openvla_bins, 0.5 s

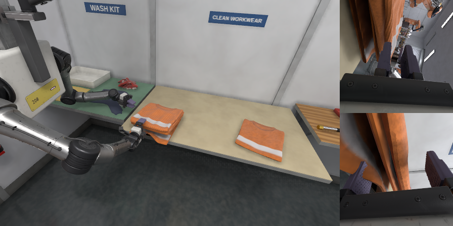R -170 88 1041, 32 -47 83, 7 -86 -51, 94. L -270 -61 1198, 86 44 -25, 23 -78 -58, 20. Base. Camera 1555, 5 -82 -57

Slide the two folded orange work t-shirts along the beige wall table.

124 147 125 135 129 128 255 136 107 140 155 154 157 0 128 128 128
